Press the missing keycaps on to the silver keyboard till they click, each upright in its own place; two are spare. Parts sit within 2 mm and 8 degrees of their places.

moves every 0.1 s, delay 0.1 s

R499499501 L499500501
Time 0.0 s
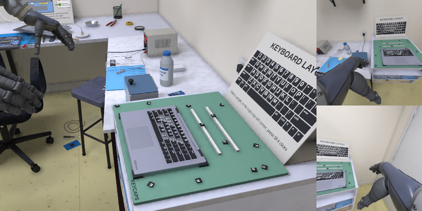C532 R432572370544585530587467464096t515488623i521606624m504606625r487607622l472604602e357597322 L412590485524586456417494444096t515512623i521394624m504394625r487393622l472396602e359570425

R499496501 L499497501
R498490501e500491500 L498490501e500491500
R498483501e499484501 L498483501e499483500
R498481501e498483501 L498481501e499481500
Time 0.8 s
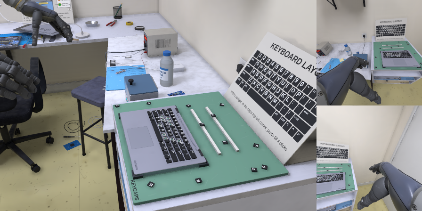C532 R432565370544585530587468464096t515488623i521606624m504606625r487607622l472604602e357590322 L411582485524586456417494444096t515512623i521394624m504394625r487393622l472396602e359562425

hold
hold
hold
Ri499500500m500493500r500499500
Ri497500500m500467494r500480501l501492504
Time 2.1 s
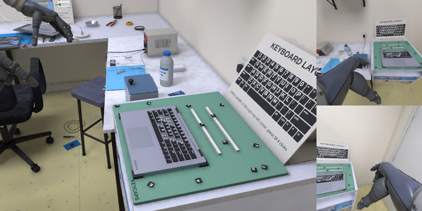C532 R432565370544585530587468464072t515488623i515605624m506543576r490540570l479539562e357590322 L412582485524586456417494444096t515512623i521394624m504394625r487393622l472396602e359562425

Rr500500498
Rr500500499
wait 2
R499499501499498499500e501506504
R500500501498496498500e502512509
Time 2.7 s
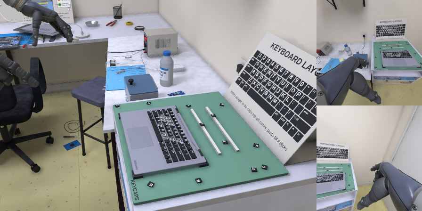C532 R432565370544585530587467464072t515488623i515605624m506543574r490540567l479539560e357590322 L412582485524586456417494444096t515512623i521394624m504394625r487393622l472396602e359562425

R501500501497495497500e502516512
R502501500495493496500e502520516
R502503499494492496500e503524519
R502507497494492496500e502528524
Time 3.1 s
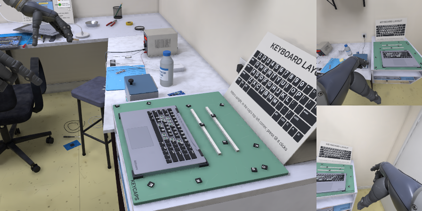C532 R433565370545584530588462472072t515488623i515605624m506543574r490540567l479539560e358596327 L412582485524586456417494444096t515512623i521394624m504394625r487393622l472396602e359562425

R503510495493492495500e500530529
R503514493491492495500e497530533 L499499501
R502519492490493495500e495530536
R500525491489493496500e492529539
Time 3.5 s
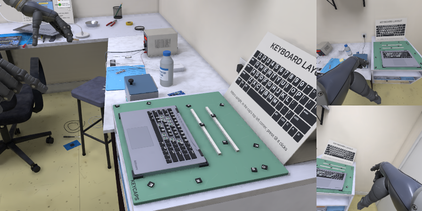C532 R435570367547584526588454488072t515488623i515605624m506543574r490540567l479539560e358609339 L412582485524586456417494444096t515512623i521394624m504394625r487393622l472396602e359562425

R499531490488493498500e489527541
R498535490487494499500e485523542
R495540490487495500500e482520541
R492544491487495501500e480517540
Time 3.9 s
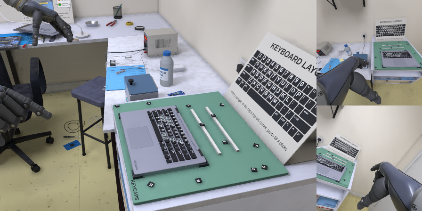C532 R435585361548586515586450507072t515488623i515605624m506543574r490540567l479539560e353620357 L412582485524586456417494444096t515512623i521394624m504394625r487393622l472396602e359562425

R489545492486494502500e479513538
R487545494486494504500e479509534
R485543496487494505500e479506530
R484540497488495505500e479504527
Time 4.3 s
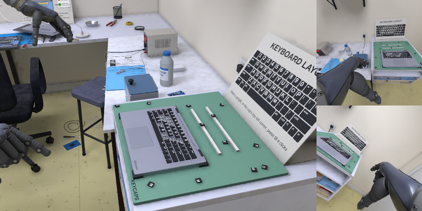C532 R431603358545589503587456522072t515488623i515605624m506543574r490540567l479539560e343626373 L412582485524586456417494444096t515512623i521394624m504394625r487393622l472396602e359562425

R483536498489495505500
R484530499491495504500
R487523499493496503500
R490516500495497503500
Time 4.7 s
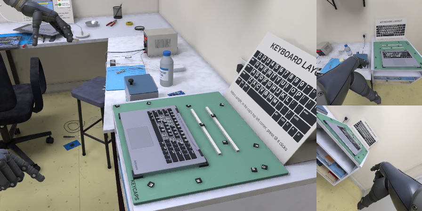C532 R424621356539592491587467537072t515488623i515605624m506543574r490540567l479539560e334627384 L412582485524586456417494444096t515512623i521394624m504394625r487393622l472396602e359562425

R493509500
hold
hold
hold
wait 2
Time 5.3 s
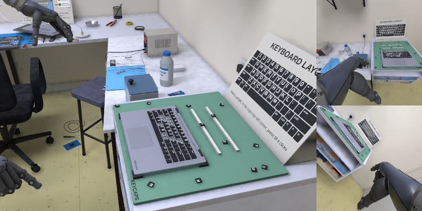C532 R422625355537592488587470539072t515488623i515605624m506543574r490540567l479539560e331627387 L412582485524586456417494444096t515512623i521394624m504394625r487393622l472396602e359562425

R498498502
hold
hold
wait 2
B503500501
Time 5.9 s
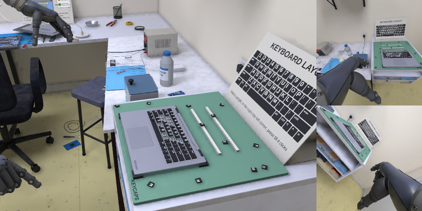C532 R421624356537592488587470539072t515488623i515605624m506543574r490540567l479539560e331627387 L412582485524586456417494444096t515512623i521394624m504394625r487393622l472396602e359562425

B509501504
B518501508
B527501512
B535502516
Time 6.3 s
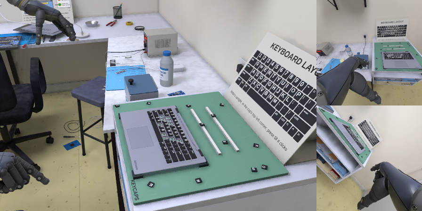C532 R425624358537592489586470540072t515488623i515605624m506543574r490540567l479539560e336627388 L414582487525586456418495443096t515512623i521394624m504394625r487393622l472396602e363562427

B541503519
B547504521
B552504523
B555504525
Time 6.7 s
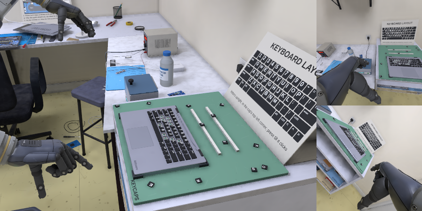C532 R447624369537592491584470545072t515488623i515605624m506543574r490540567l479539560e355627394 L429582497527586457421494438096t515512623i521394624m504394625r487393622l472396602e380562434

B557504526
B558505526
B558505526
B557504526
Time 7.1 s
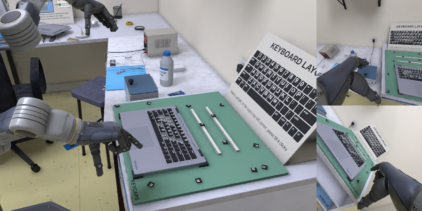C532 R480624389538592494580470552072t515488623i515605624m506543574r490540567l479539560e382627404 L450582515531586460427494432096t515512623i521394624m504394625r487393622l472396602e404562446

B554504525
B549503523
B544503520
B538502517
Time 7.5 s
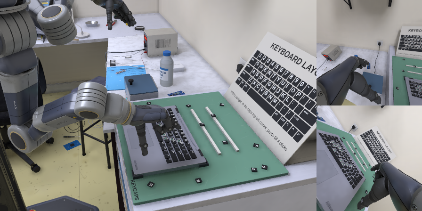C532 R505624408538592497576470558072t515488623i515605624m506543574r490540567l479539560e407627417 L466583532534586462432494427096t515512623i521394624m504394625r487393622l472396602e425562460

B531502514
B523502510
B515501507
hold
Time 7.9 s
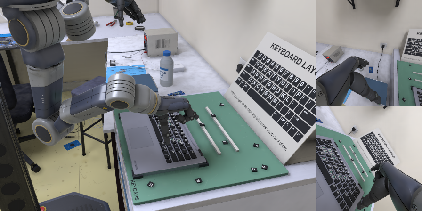C532 R517624419538592499574470561072t515488623i515605624m506543574r490540567l479539560e421627425 L474583541535586464435494424096t515512623i521394624m504394625r487393622l472396602e438562469

hold
hold
hold
hold
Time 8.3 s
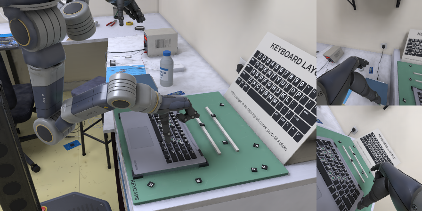C532 R517624419539592499573470561072t515488623i515605624m506543574r490540567l479539560e423627426 L473582541535586464435495424096t515512623i521394624m504394625r487393622l472396602e439562469

hold
hold
hold
hold
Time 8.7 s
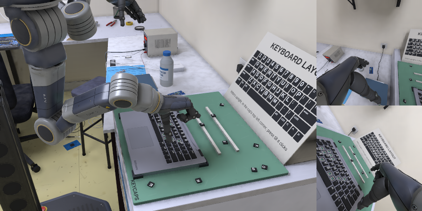C532 R518624420538592499573470561072t515488623i515605624m506543574r490540567l479539560e423627425 L474582542535586464436494424096t515512623i521394624m504394625r487393622l472396602e439562470

hold
hold
hold
L499500501
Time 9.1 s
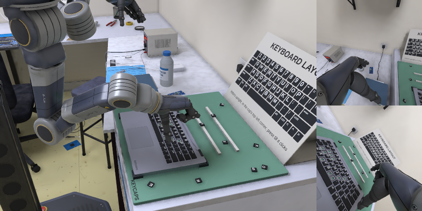C532 R518624420538592499573470561072t515488623i515605624m506543574r490540567l479539560e423627425 L474582541535586464436494424096t515512623i521394624m504394625r487393622l472396602e439562470

hold
hold
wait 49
R496497497501504500500t500507502i500487502
R493495493503509500500t500512501i500483498
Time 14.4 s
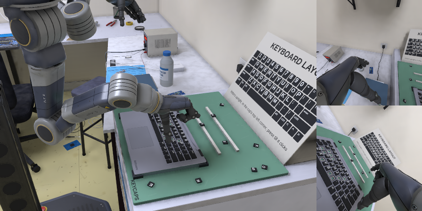C532 R518624420538592499573470561072t515488623i515605624m506543574r490540567l479539560e423627425 L474582541535586464436494424096t515512623i521394624m504394625r487393622l472396602e439562470

R488498487504513500500t500511501i500484496
R485503482504515500500t500510499i500488487
R483507479504517501500t500509495i501488485
R482509478503518502500t500511488i501489488
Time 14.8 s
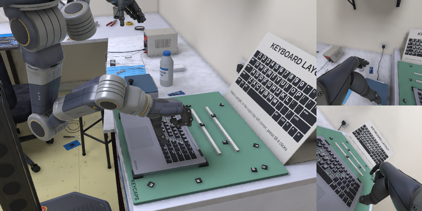C532 R513625413537593497584467542046t515502624i515583616m506543574r490540567l479539560e417626429 L474582541535586464436494424096t515512623i521394624m504394625r487393622l472396602e439562470

R481511478503518502500t500512483i501490494
R481513477503518502500t500510487i501491499
R482514477504518504500t501511493i501495500
R483514478504518506500t501511498i500496500
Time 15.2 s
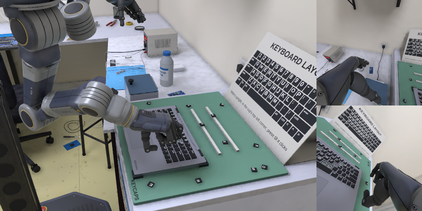C532 R506629404533594492593469519027t516515609i517571608m506543574r490540567l479539560e408623437 L474582542535586464436494424096t515512623i521394624m504394625r487393622l472396602e439562470

R485514480504516508500t500503499i500497499
R487514481505515509500t500505498i501490496m500500498r500501498l500501498
R488514482506514511500t500500499i500499500m500501500r500501499l501500500
R489514484506513512500t501503500i500502501m500500501
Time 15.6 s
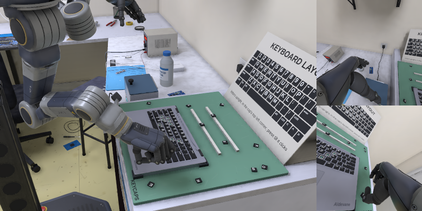C532 R499637394518598493598481490014t516524606i518563606m506543573r490540566l479539559e407623439 L474582542535586464436494424096t515512623i521394624m504394625r487393622l472396602e439562470

R491512487505511510500i499505502m500500501r500500501l500500501
R493510491504509508500
R496508495503506506500
R498506497502504504500
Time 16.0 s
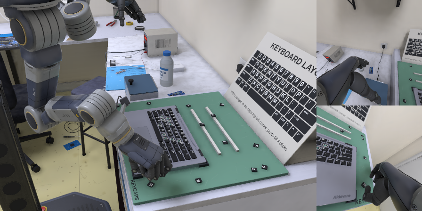C532 R495642389504600498597495475014t517526606i517567608m506543574r490540566l479539559e412625436 L474582541535586464436494424096t515512623i521394624m504394625r487393622l472396602e439562470

R498504499
R498501500500500501500
hold
R499499501500500500500
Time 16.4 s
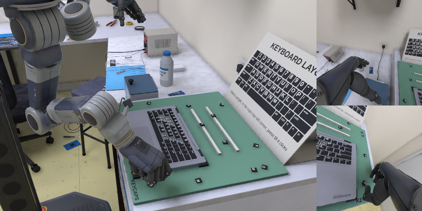C532 R494644388500600500596500472014t517526606i517567608m506543574r490540566l478539560e413625435 L474582542535586464436494424096t515512623i521394624m504394625r487393622l472396602e439562470

hold
hold
R500507499500497500500
R501515499500495500500
R500515499
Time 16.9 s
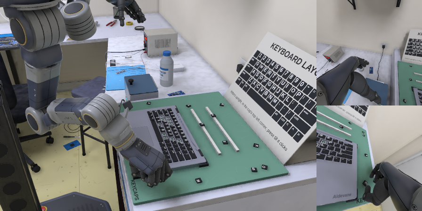C532 R495646388500600500597500475014t517526606i517567608m506543574r490540566l478539560e413625435 L474582542535586464436494424096t515512623i521394624m504394625r487393622l472396602e439562470

R499511500
R499507501
R499503501500499499500
hold
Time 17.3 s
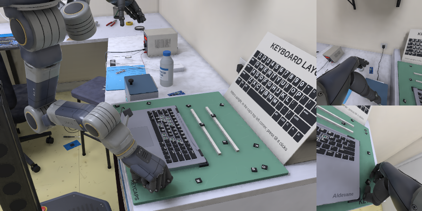C532 R495651388500600500597500476014t517526606i517567608m506543574r490540566l478539560e412625436 L474582541535586464436494424096t515512623i521394624m504394625r487393622l472396602e439562470

hold
Rt500504500i500496500
Rt500505500i500495500
hold
Ri501495500
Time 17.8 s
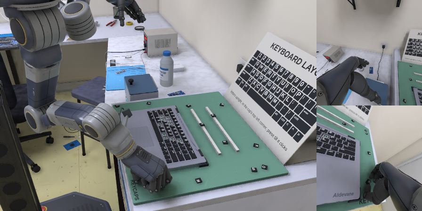C532 R495651388500600500597500477009t517530606i518564608m506543574r490540566l478539560e412625436 L474582541535586464436494424096t515512623i521394624m504394625r487393622l472396602e439562470

Ri501495500
Rt500501500i500495500
Rt500503500i500495500
Rt500504500i500495500
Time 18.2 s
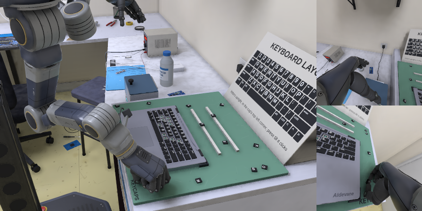C532 R495651388500600500597500477004t517532606i518559608m506543574r490540566l478539560e412625436 L474582542535586464436494424096t515512623i521394624m504394625r487393622l472396602e439562470

R499500500t500500499i500498499
Rt501503497i501496497m500500498r500500498l500500498
R499500500m500500497r500500497l501500497
R499496500t501505498i501495498m500500497
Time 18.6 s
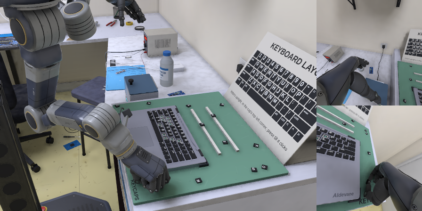C532 R495651388500600500597500477004t517532606i518558608m506543573r490540565l478539559e412625436 L474582542535586464436494424096t515512623i521394624m504394625r487393622l472396602e439562470

R499492501m500500497r500500497l501501498
R499491502499497499500m500500497r500500497l500500498
R499491504498493497500m500500497l500500498
R500490509497490495500m500500497r500500497l500500498
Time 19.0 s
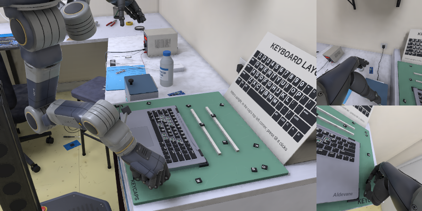C532 R495648388501600499598498480003t517532607i518559609m506543569r490540562l479540556e412625436 L474582541535586464436494424096t515512623i521394624m504394625r487393622l472396602e439562470

R500491514497487494500
R501492518497484494500m500500497r500501498l500501498
R502492520496483494500
R502493521496483494500e494497507
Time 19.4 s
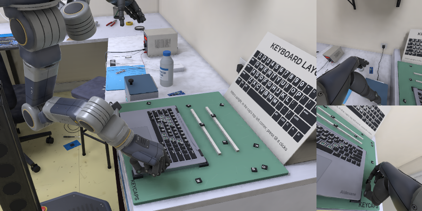C532 R496645394509599496600491498003t518532607i518559609m506543566r490540559l479540554e409624437 L474582542535586464436494424096t515512623i521394624m504394625r487393622l472396602e439562470

R502494522497483494500m500501499r499501499l500501499
R503495523497482495500
R503495524497482495500
R503495523498482495500
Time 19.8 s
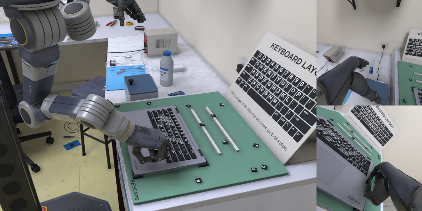C532 R498642405520598494594482529004t518532607i518559609m506544564r490542558l478542552e407623439 L474582542535586464436494424096t515512623i521394624m504394625r487393622l472396602e439562470

R503496523498482496500
R503497524497481497500
R504497525497481497500
R504497525498482498500
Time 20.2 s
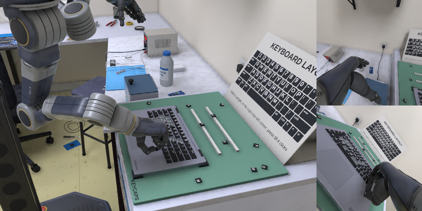C532 R500641414526596496583479551004t518532607i518559609m506544564r490542558l478542552e406623437 L474582542535586464436494424096t515512623i521394624m504394625r487393622l472396602e439562470

R504497525498482499500
R504498524498481499500
R504498524498481498500
R504499525497482498500
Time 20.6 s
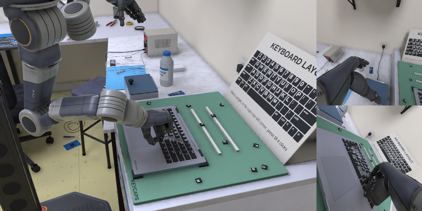C532 R503640426529596501562480576004t518532607i518559609m506544564r490542558l478542552e410625433 L474582542535586464436494424096t515512623i521394624m504394625r487393622l472396602e439562470

R504499525497482499500
R504499525497482500500
R504499524497482500500
R505500524497481502500
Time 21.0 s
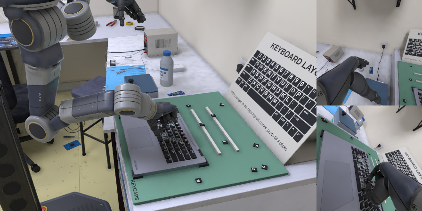C532 R505640437529595505539484591004t518532607i518559609m506544564r490542558l478542552e416626428 L474582542535586464436494424096t515512623i521394624m504394625r487393622l472396602e439562470

R505501524497481503500
R505501523496483504500
R504501523496483505500
R504502522496483506500
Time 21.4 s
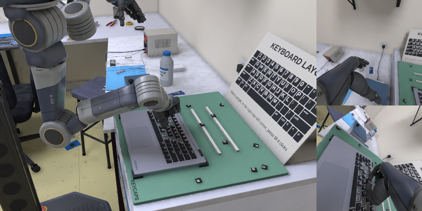C532 R507640448523597506513490599004t518532607i518559609m506544564r490542558l478542552e427627422 L474582541535586464436494424096t515512623i521394624m504394625r487393622l472396602e439562470

R504503521496484507500
R505504519496484508500
R504504518496484508500
R503505515496486507500
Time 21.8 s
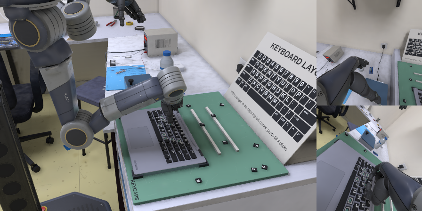C532 R509642456510599504488497599004t518532607i518559609m506544564r490542558l478542552e442626419 L474582542535586464436494424096t515512623i521394624m504394625r487393622l472396602e439562470

R502505511497489506500e524493495
R500505506498493505500
R500504503499496503500
R499503502499497501500
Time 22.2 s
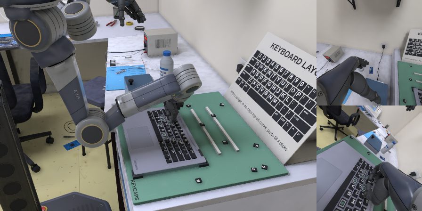C532 R510645460501600501474500596004t518532607i518559609m506544564r490542558l478542552e452623418 L474582542535586464436494424096t515512623i521394624m504394625r487393622l472396602e439562470

R499502501
hold
hold
R498502500t500503499i501496498
R498504500500499500500t500501499i500498499
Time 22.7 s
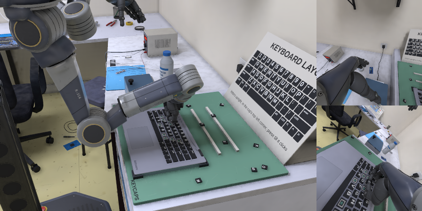C532 R510646461500600500472500596004t518532607i518559609m506544564r490542558l478542552e454623418 L474582542535586464436494424096t515512623i521394624m504394625r487393622l472396602e439562470

R498503500500498500500t500499500i500501500
R499499501501499500500t500497500i499503500
R498491503502500500500t500496501i500504500
R497484506505500501500t500491500i499510500m500499503r500500502l500499502
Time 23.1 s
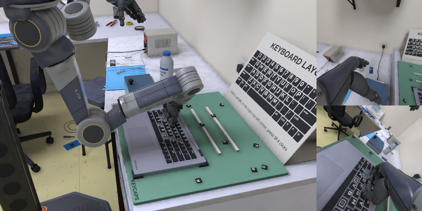C532 R510647461500600500470500595005t518531607i518559609m506544564r490542558l478542552e453623418 L474582541535586464436494424096t515512623i521394624m504394625r487393622l472396602e439562470

R495482512510500503500t498486502i498517499m500500506r501498503l500498504
R493483516514500505500t497485508i497522510m500499507r501497504l500500503
R493486516514500505500t498483515i498518516m500500506r500498504l501499504
R494491513512500503500t499486514m500500504r500500502l501499503
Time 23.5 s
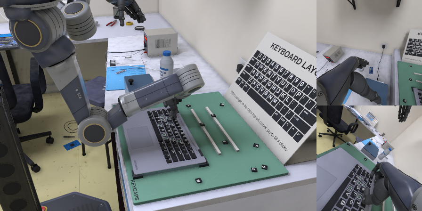C532 R508640466496599514471485594027t516518610i516577611m506544570r490540561l478540555e454623418 L474582541535586464436494424096t515512623i521394624m504394625r487393622l472396602e439562470

R496500507i500505506r500500502l501499503
R498508502502500501500r500500502
R498510501m500500501r500500502
R499509500l500500501
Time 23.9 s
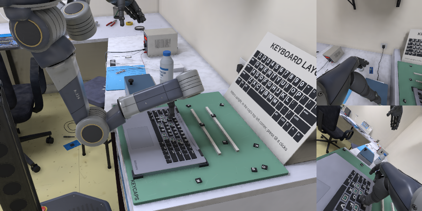C532 R507640470492597525471474592047t515504624i515589625m506544573r490539564l479539559e452623419 L474582542535586464436494424096t515512623i521394624m504394625r487393622l472396602e439562470

R498513501r500501501
R498516501
hold
hold
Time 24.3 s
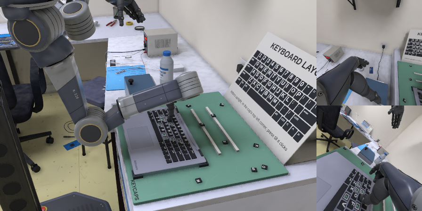C532 R507640469494597524471476593046t515505623i515589625m506544574r490540566l479539560e452623419 L473582541535586464435494424096t515512623i521394624m504394625r487393622l472396602e439562470

hold
R498514502t499497500
R498513502t499499499i500497495
R498505502t500505493i501488483
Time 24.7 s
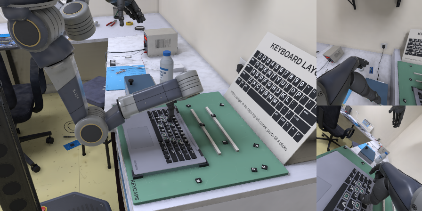C532 R507641469494597522471477593046t516506623i515589625m506544574r490540566l479539560e453623419 L473582542535586464436494424096t515512623i521394624m504394625r487393622l472396602e439562470

R498497501504500501500t500510484
R500492498503502498500t500511485i501491489
R503489492501505494500t500510490i501491497
R508491486499508490500t501510496i501494499
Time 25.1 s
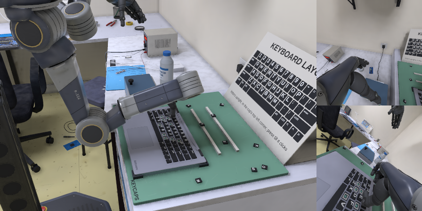C532 R508640469495597524472476593030t516515610i516577608m506544574r490540566l479539560e452624419 L475583542535586464436494424096t515512623i521394624m504394625r487393622l472396602e439562470

R513493482498509488500t501506499i501495500
R517496478497510487500i500497500
R521497475497511486500
R523498473497511486500
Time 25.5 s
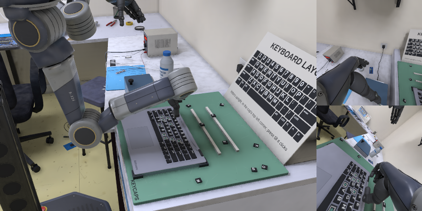C532 R514637461514597521481482597018t517523606i517569608m506544574r490540566l479539560e448625418 L474582541535586464435494424096t515512623i521394624m504394625r487393622l472396602e439562470

R525499471496511487500t500499500
R528499467496512489500t500503499i501496498m500500499r500500499l500500499
R530500464498513491500t500502500i500500499m500500501r499500500l500499500
R532501464499513494500t500503499i500497499m500500499
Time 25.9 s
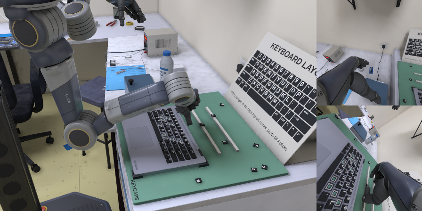C532 R527636448535593511496489599017t517523606i517567608m506544574r490540566l479539559e446625417 L474582542535586464436494424096t515512623i521394624m504394625r487393622l472396602e439562470

R533501464499513496500t500501500i499502501m500500501r500500501
R533501463500512499500i500501501
R533502463501512501500
R534503464501512505500
